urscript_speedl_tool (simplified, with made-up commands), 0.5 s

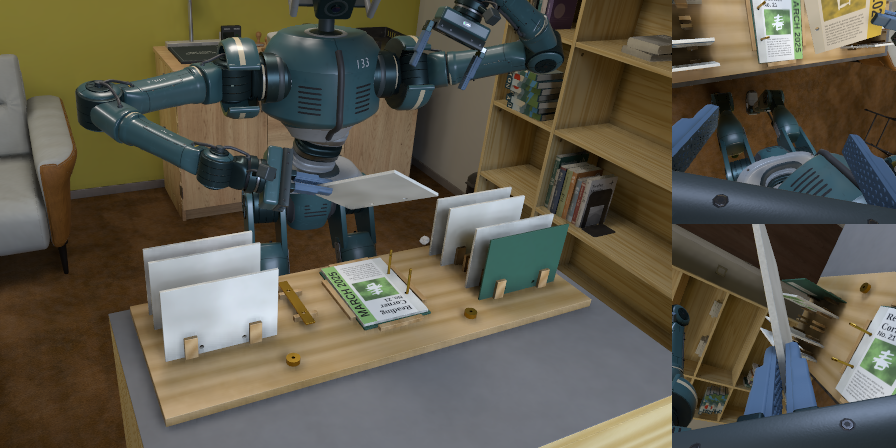R 12 513 1083, 96 21 20, -2 73 -68, 5. L 239 341 1311, -36 90 -24, -92 -38 -9, 110. Base. Camera 1609, 3 48 88, 100 -6 0

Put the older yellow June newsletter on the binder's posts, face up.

right: speedl(in_tool([-0.086, 0.006, 0.086, 0.00, 0.31, 0.66]), a=5)
right: rq_move(254)
left: speedl(in_tool([0.000, 0.000, 0.000, 0.00, 0.00, 0.00]), a=5)
left: rq_move(0)
set_base([0.000, 0.000, 0.000])
